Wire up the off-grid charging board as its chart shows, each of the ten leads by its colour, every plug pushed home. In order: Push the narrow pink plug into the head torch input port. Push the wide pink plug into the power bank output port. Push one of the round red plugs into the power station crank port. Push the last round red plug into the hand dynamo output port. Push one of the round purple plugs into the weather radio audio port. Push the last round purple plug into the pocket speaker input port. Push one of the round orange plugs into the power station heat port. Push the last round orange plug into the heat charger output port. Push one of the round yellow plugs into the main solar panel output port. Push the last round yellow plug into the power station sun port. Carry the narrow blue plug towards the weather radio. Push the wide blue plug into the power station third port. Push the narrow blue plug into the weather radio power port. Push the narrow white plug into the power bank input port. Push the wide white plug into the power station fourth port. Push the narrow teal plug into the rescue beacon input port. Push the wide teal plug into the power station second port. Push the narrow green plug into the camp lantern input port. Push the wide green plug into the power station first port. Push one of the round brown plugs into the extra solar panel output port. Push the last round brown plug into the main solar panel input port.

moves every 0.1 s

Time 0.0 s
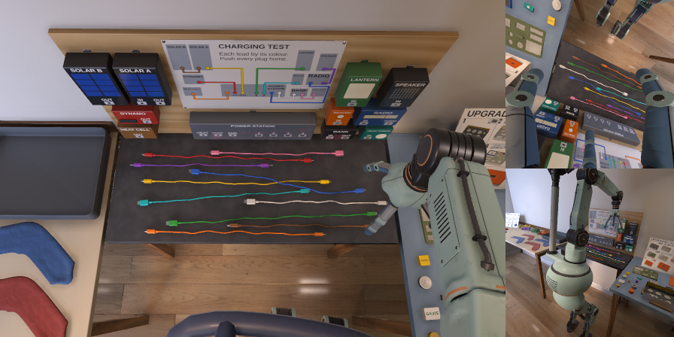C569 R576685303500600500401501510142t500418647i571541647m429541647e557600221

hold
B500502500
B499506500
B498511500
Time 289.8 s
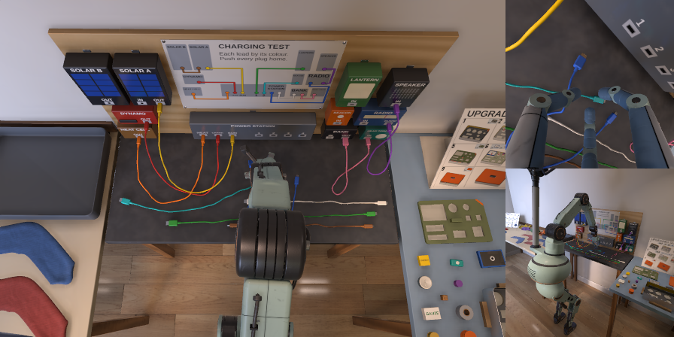C569 R513761348503591542598489517031t500476646i521512646m480512647e507632272

R498501507512490496500
R497501505512491496500
R496500504513491497500
R495500502513491497500
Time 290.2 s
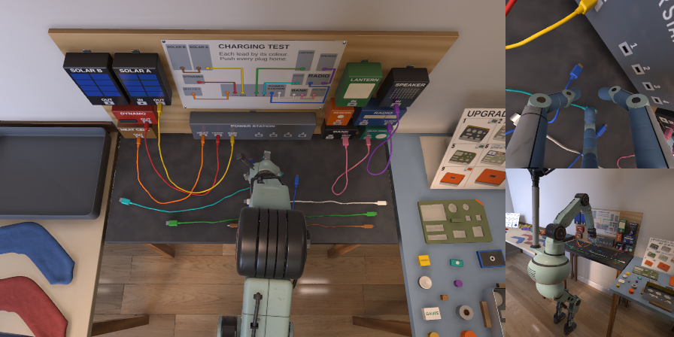C569 R511760350501581558594479528031t500476646i521512646m480512647e507633272

R494500500512491497500
R493500499511491497500
R492500498511491497500
R492499496511491497500
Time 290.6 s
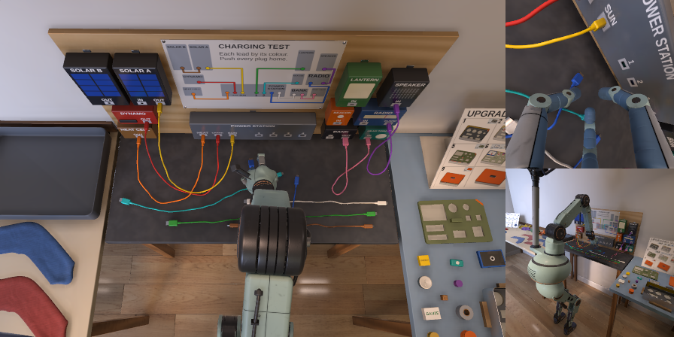C569 R508760350496572569589470535031t500476646i521512646m480512647e508634273

R492499494511492497500
R491500492510493498500
R491500492509493499500
R495500495506495499500
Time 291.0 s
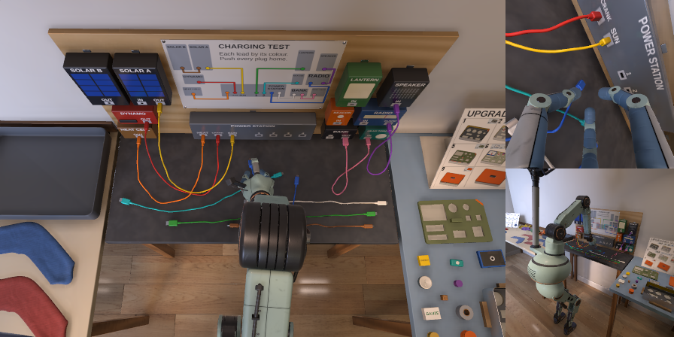C569 R504759347490560579583461540031t500476646i521512646m480512647e508637275

R498500498503498499500
hold
hold
hold
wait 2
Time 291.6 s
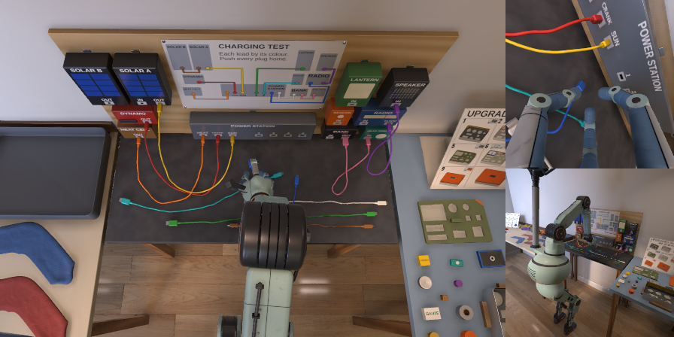C569 R504759347489559580582460540031t500476646i521512646m480512647e508638276

R500492500500498500500
R499486501500496500500
R496490507500496500500
R491500515500495500500
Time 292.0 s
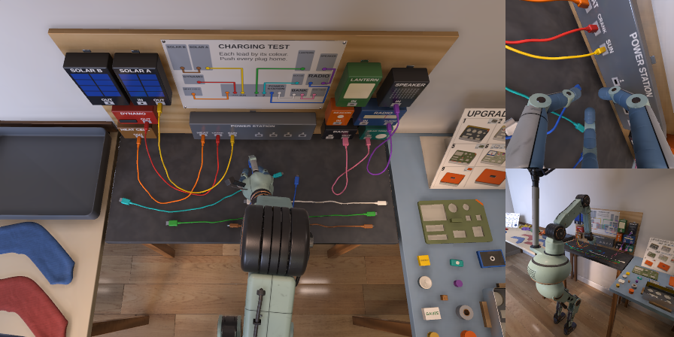C569 R503755348486559580580460544031t500476646i521512646m480512647e509635274

R489514517500494501500
R491522514500495501500
R495521510500496500500
R497514506500497500500
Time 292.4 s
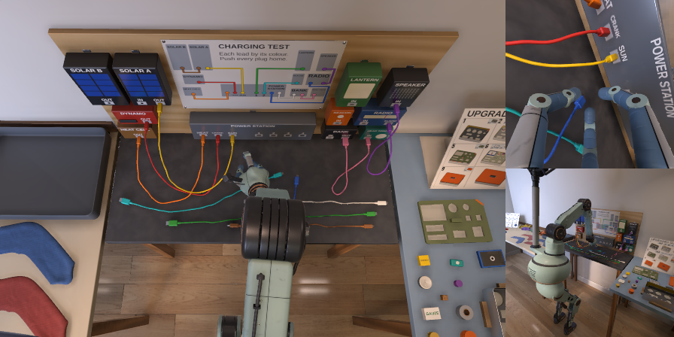C569 R499763355479559578577461550031t500476646i521512646m480512647e509643279

R499508503500498500500
R499504501
R500502500
R500501500
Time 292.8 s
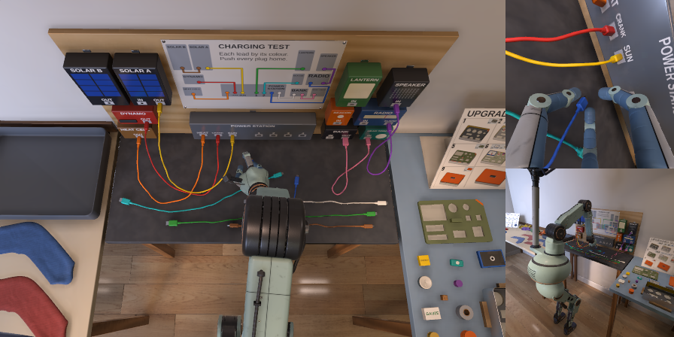C569 R498765355478559578576461551031t500476646i521512646m480512647e509645280

hold
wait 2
R504505503500498500500
R509511505500497500500
R511513506500497500500
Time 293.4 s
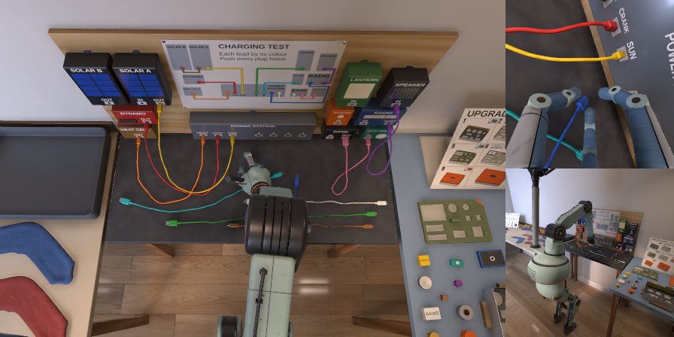C569 R500767356476559577575460553031t500476646i521512646m480512647e511648282

R510512506
R507510505500499500500
R503509502500499500500
R500507502
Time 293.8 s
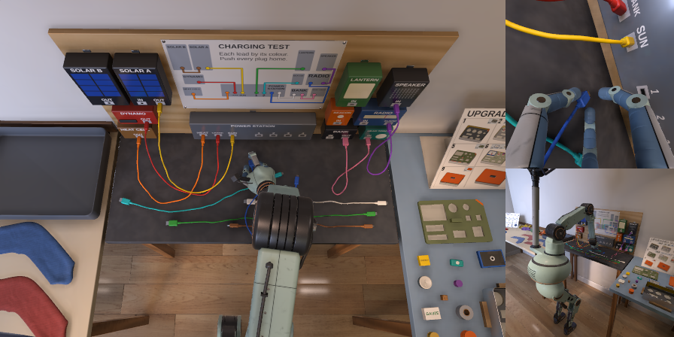C569 R503772358475559577574461555031t500476646i521512646m480512647e514652284

R499507501t500506500i495497500m505497500
R500505500t500512500i490494500m510494500
R500504500t500508500i492496500m507495500
Rt500501499i496498498m504497498
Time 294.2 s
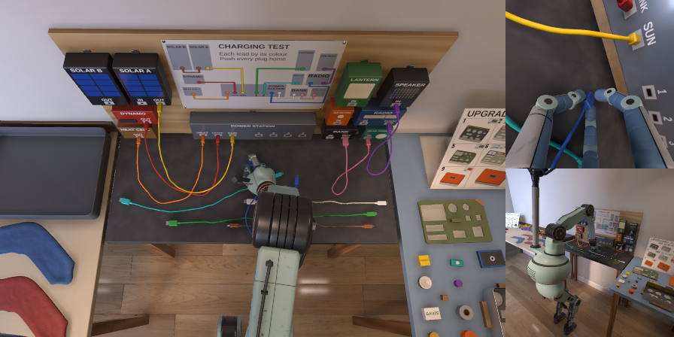C569 R503774358474559577574461555017t500485647i514508647m485511648e514654284

R500503501t500502497i495497496m507493494
Rt500504497i494496495m509491493
hold
Rt500506498i496497498m508491495
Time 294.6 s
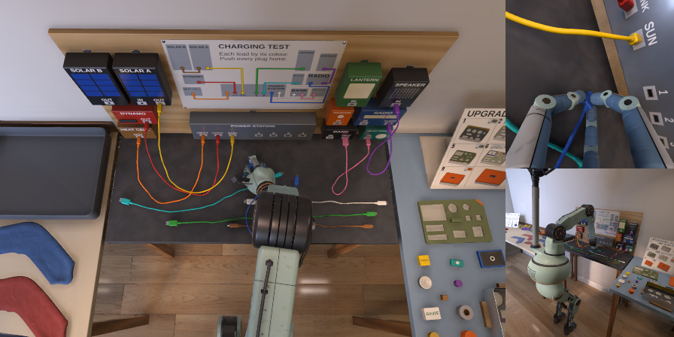C569 R503774359474559577574461555012t500484645i508505642m487511645e514654285

Ri498499499
Rm507490495
hold
hold
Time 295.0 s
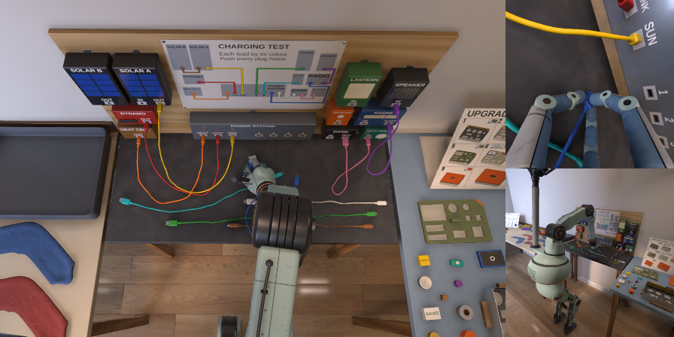C569 R503774359474559577574461555011t500485645i507504642m487511646e514654285

R501491500500502500500t500510496i493496496m512486492
R503480500501505500500t500512494i491495494m514485490
R509471500501507499500t500510495i494497496m511486492
R519468500501508499500t500508496i497499499m508488494
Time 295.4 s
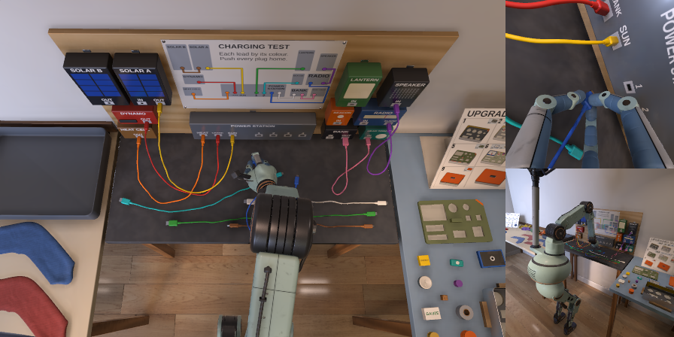C569 R506765359481558579578460549010t500484645i506503641m488510645e513648282

R531468501501509500500
R540471502501509500500m508488494
R543477503501509500500t500509496m508487494
R540485504501508500500
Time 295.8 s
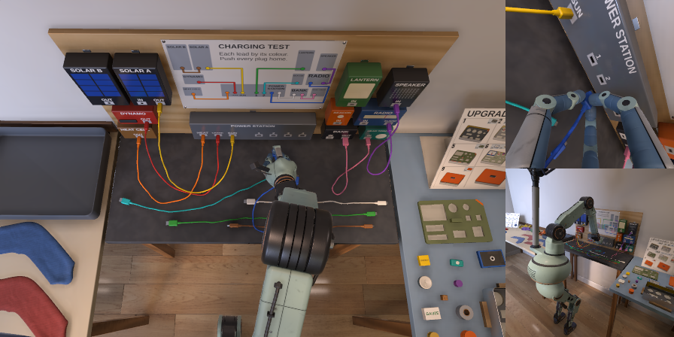C569 R523754360491557582583459537010t500484645i506503642m487509646e518639275

R531493508501507500500
R519500513501507500500
R508504516500506500500
R502504515500504500500
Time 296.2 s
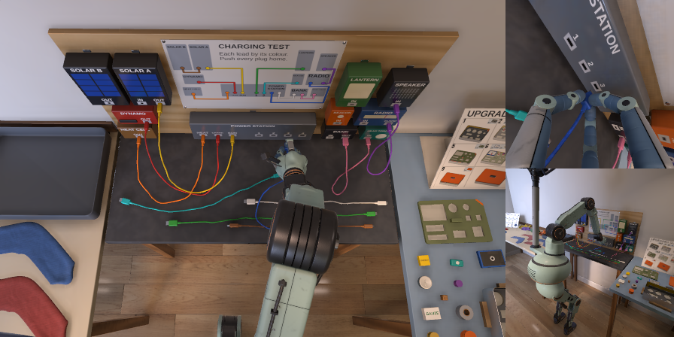C569 R530754365498556583586459530010t500484646i506503642m486509646e520640276

R500502510m508487493
R500501505500502500500
Ri498499498
hold
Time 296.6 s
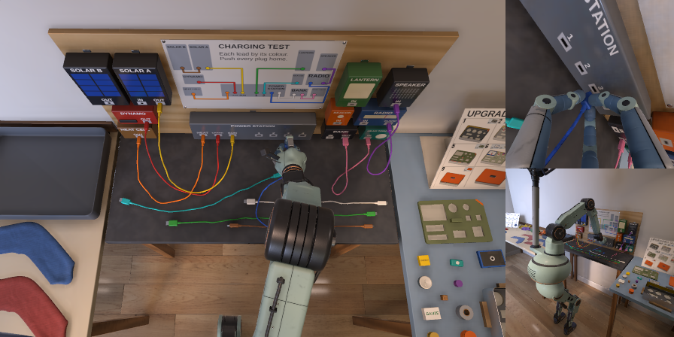C569 R531754367500556583587459528010t500484646i506503641m486509646e519642277

hold
R500500501
hold
hold
Ri499499500
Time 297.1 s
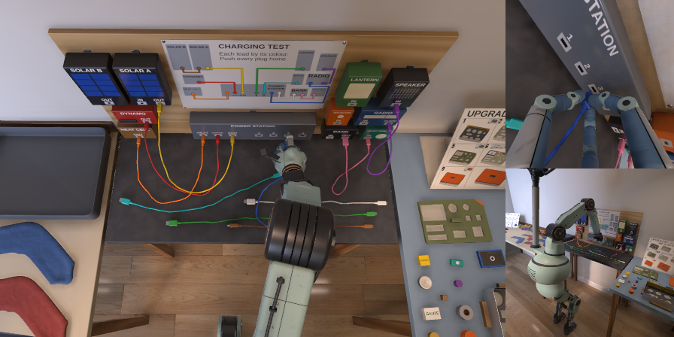C569 R531754368500556583587459528010t500484646i506503641m486509646e519642277

hold
hold
hold
R500501499504499499500
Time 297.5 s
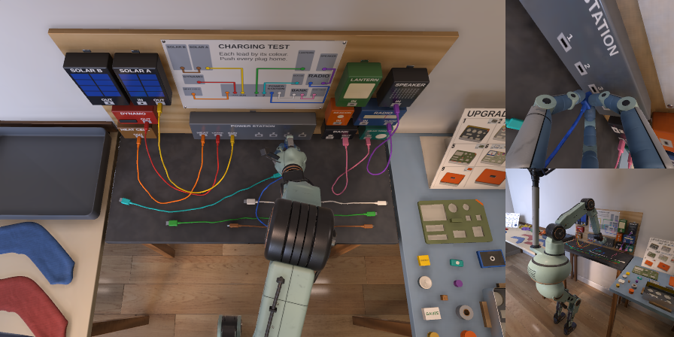C569 R531754368500556583587459528010t500484646i506503642m486509646e519642277

R500503499508498499500
R500504499510497500500
R500503500510497500500
R501503499509497500500
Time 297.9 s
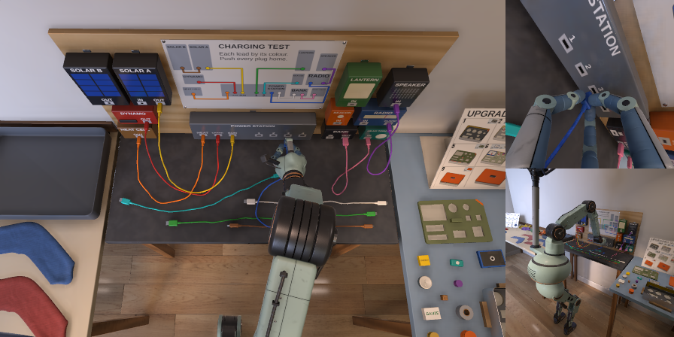C569 R530755367497545589586455525010t500484646i506503642m486509646e521647279

R501502499508498500500t500510495i500499499m509487493
R500502500505499500500
R500501500502499500500
R500501500501499500500i500499500
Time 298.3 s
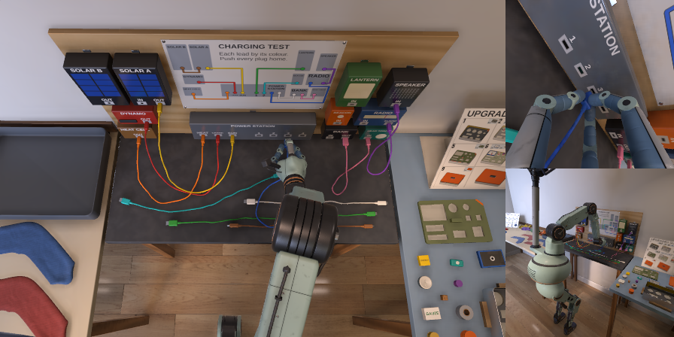C569 R530756367495538592585453524011t500484646i506503641m486509646e523650281

hold
hold
hold
hold
R500500502503500499500
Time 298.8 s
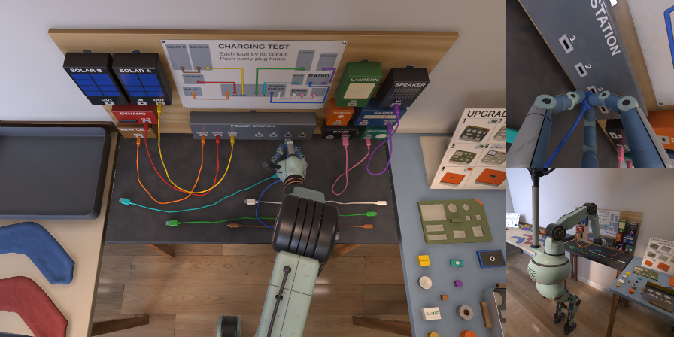C569 R530756367495538593585453524011t500484646i506503642m486509646e523651281

R500501504506500499500
R501502504504500499500
R502503503
R502502503
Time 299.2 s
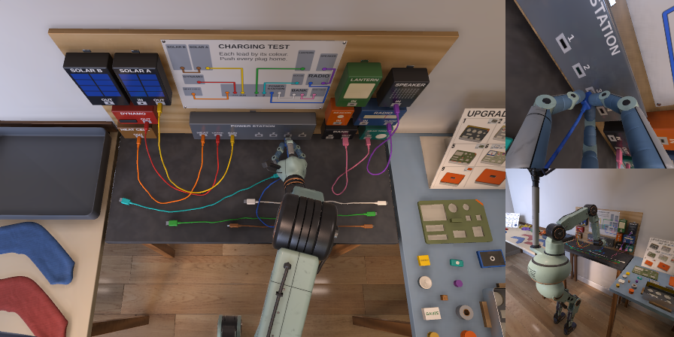C569 R531756369495533594584451521011t500484646i506503642m486509646e524654282

R502502503
R501501503
R500500504
R499500505t499511495i499499499m511486492
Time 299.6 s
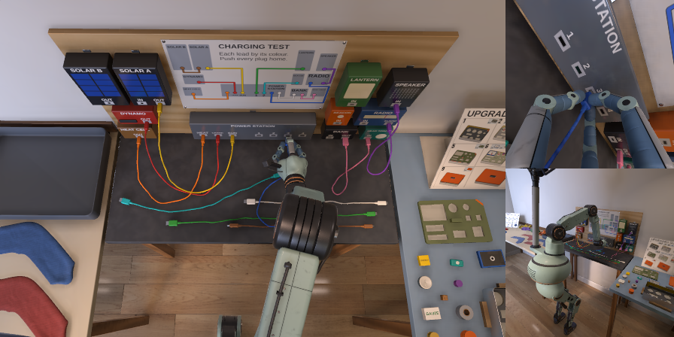C569 R531757370495533594584451521011t500484645i506503642m486508646e524655283

R499501505t499512494i497498498m512485491
Rt499514494i495497497m514485490
R500500504t499514493i495497497m515484489
Rt499514493
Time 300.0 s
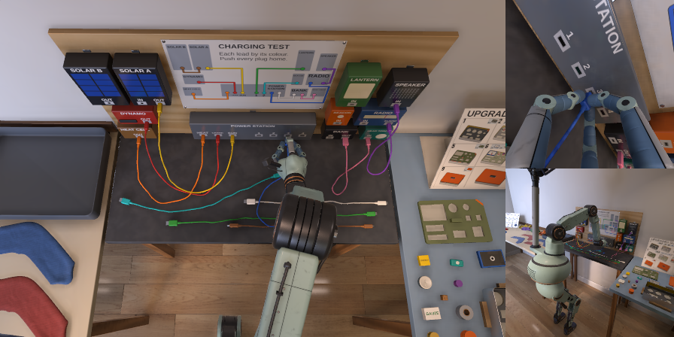C569 R531757371495533594584451521009t500484645i505502641m486508646e524655283

Rt499514494i496498498m514484490
R500500504500499500500t499517492i494497496m517483487
R501499507499496500500t499518490i492496495m519482485
R502498509497494500500t499519490
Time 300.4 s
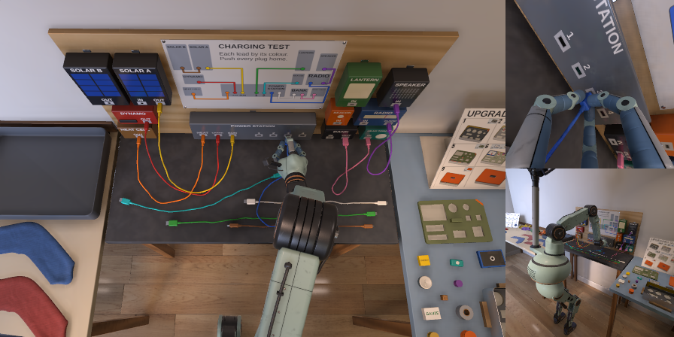C569 R531757371493534594584451524009t500484646i505502640m486508645e524655283

R499498509498502500500t499518490m519482486
R496500508500510500500t499517491
R498501507502504500500t499518491
R501501505503494500500t499519490i494497496
